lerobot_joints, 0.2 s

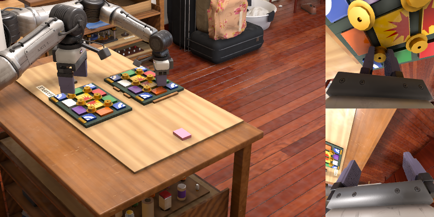R joints 114 45 -86 106 113 -104 65, 460 -203 359, 0 0 -100, 0 -100 0, 94. L joints 91 56 -108 78 94 -73 -140, 574 447 48, 0 0 -100, -32 95 0, 24. Torso joints 224. Base. Camera 941 -1415 991, -17 85 -49, 98 19 -1
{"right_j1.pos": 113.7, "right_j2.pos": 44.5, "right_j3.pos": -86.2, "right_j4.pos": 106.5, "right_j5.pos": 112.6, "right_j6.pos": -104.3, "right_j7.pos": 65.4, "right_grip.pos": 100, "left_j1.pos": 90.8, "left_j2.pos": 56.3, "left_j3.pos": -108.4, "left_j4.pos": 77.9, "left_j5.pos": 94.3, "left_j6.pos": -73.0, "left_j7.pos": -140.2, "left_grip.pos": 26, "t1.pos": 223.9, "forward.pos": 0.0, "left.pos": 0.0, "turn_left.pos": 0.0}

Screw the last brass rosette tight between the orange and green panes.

{"right_j1.pos": 113.7, "right_j2.pos": 44.5, "right_j3.pos": -86.2, "right_j4.pos": 106.5, "right_j5.pos": 112.5, "right_j6.pos": -104.2, "right_j7.pos": 65.4, "right_grip.pos": 100, "left_j1.pos": 90.5, "left_j2.pos": 56.5, "left_j3.pos": -107.7, "left_j4.pos": 77.9, "left_j5.pos": 94.1, "left_j6.pos": -73.1, "left_j7.pos": -150.1, "left_grip.pos": 42, "t1.pos": 224.0, "forward.pos": 0.1, "left.pos": -0.1, "turn_left.pos": 0.0}
